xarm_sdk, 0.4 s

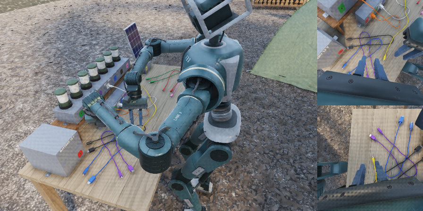R 325 212 166, -12 36 -93, 96 29 -1, 29. L 420 308 224, 20 -42 -89, -91 -41 -1, 25. Base. Camera -19 859 813, 27 -75 -61, -95 -30 -5
right.set_servo_cartesian([325.1, 211.8, 166.4, -179.5, -22.1, 106.6])
right.set_gripper_position(221)
left.set_servo_cartesian([419.8, 307.6, 223.7, -179.5, -27.6, -65.7])
left.set_gripper_position(190)
base.move(0.0, 0.0, 0.0)

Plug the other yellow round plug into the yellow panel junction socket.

right.set_servo_cartesian([325.1, 211.5, 148.6, -179.5, -22.2, 106.6])
left.set_servo_cartesian([419.8, 307.4, 223.8, -179.5, -27.6, -65.8])
base.move(-0.1, 0.2, 0.0)
